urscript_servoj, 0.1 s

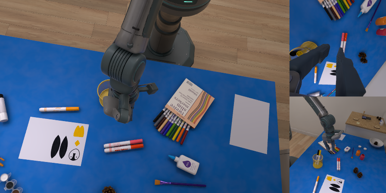R joints 14 55 72 12 43 62, 741 -147 154, 20 9 -97, 97 9 21, 24. Torso joints 224. Camera 915 -141 843, -34 5 -94, -13 99 10
servoj([0.2513, 0.9565, 1.2581, 0.2050, 0.7581, 1.0835])
rq_move(186)
set_torso([0.224])

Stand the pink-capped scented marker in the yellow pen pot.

servoj([0.1600, 0.9983, 1.2531, -0.0619, 0.6432, 1.3025])
